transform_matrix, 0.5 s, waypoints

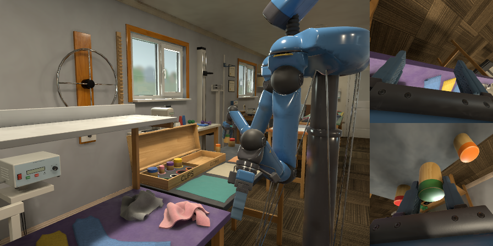R 365 -671 115, 21 -32 -92, 83 56 0, 43. L 252 539 94, 20 37 -91, -4 93 37, 94. Base. Camera 236 1239 441, 23 -97 -12, -97 -23 -1
right matrix: -0.514 0.831 0.211 0.365 0.768 0.556 -0.317 -0.671 -0.381 -0.001 -0.925 0.115; gripper: 0.043
left matrix: -0.980 -0.037 0.198 0.252 0.040 0.927 0.373 0.539 -0.197 0.373 -0.907 0.094; gripper: 0.094
base: 0.000 0.000 0.000

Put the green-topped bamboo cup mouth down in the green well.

right matrix: -0.742 0.550 0.382 0.413 0.491 0.835 -0.249 -0.478 -0.456 0.002 -0.890 0.137; gripper: 0.035
left matrix: -0.979 -0.037 0.198 0.252 0.040 0.927 0.372 0.539 -0.197 0.373 -0.907 0.094
